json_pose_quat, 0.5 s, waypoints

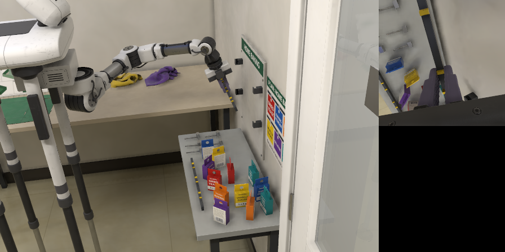R 856 152 331, 35 -2 -94, 94 -2 35, 10. Base. Camera 506 -1520 1093, 9 87 -48, 99 -14 -7
{"arm": {"position": [0.856, 0.152, 0.331], "rotation": [0.130, 0.704, 0.687, 0.121], "gripper": 0.010}, "base": [0.000, 0.000, 0.000]}

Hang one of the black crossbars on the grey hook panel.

{"arm": {"position": [0.912, 0.154, 0.308], "rotation": [0.125, 0.705, 0.685, 0.132], "gripper": 0.000}}
